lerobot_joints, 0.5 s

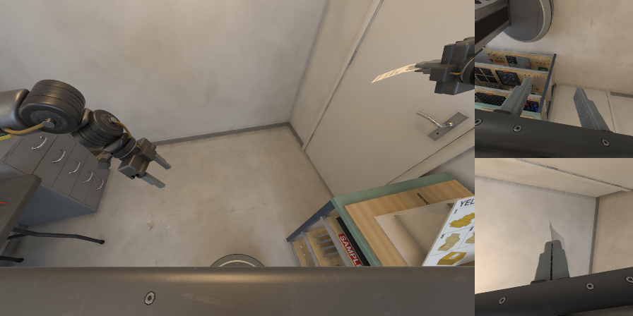R joints 107 81 -83 110 -51 -24 1, 613 -533 454, 93 -7 -36, -36 -35 -86, 0. L joints 97 59 -96 129 -65 14 77, 402 242 206, -5 -43 -90, 100 3 -7, 64. Torso joints 822. Base. Head 0 52. Camera 126 0 651, 62 0 -79, 0 -100 0
{"right_j1.pos": 107.2, "right_j2.pos": 80.8, "right_j3.pos": -83.4, "right_j4.pos": 109.7, "right_j5.pos": -50.6, "right_j6.pos": -24.3, "right_j7.pos": 0.7, "right_grip.pos": 0, "left_j1.pos": 97.2, "left_j2.pos": 58.6, "left_j3.pos": -95.7, "left_j4.pos": 129.4, "left_j5.pos": -64.6, "left_j6.pos": 13.8, "left_j7.pos": 76.7, "left_grip.pos": 59, "t1.pos": 822.0, "forward.pos": 0.0, "left.pos": 0.0, "turn_left.pos": 0.0, "pan.pos": -0.1, "tilt.pos": 52.0}

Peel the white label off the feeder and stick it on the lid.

{"right_j1.pos": 107.2, "right_j2.pos": 80.8, "right_j3.pos": -83.4, "right_j4.pos": 109.7, "right_j5.pos": -50.7, "right_j6.pos": -24.3, "right_j7.pos": 0.8, "right_grip.pos": 0, "left_j1.pos": 97.2, "left_j2.pos": 58.6, "left_j3.pos": -95.7, "left_j4.pos": 129.4, "left_j5.pos": -64.6, "left_j6.pos": 13.8, "left_j7.pos": 76.8, "left_grip.pos": 59, "t1.pos": 822.0, "forward.pos": 0.0, "left.pos": 0.0, "turn_left.pos": -18.0, "pan.pos": -0.1, "tilt.pos": 52.0}
